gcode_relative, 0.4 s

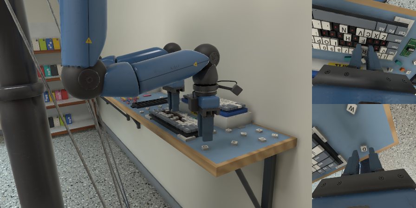R 342 -221 48, 0 0 -100, -32 -95 0, 27. L 406 61 54, 0 1 -100, 1 100 1, 18. Base. Camera -61 -722 319, 43 87 -26, 89 -45 -6

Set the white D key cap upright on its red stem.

T1 G91 G1 X0.7 Y-0.3 Z-13.7
T2 G91 G1 X-0.1 Y-1.1 Z-5.6 A-0.2 B-0.1 C0.0 S13.5
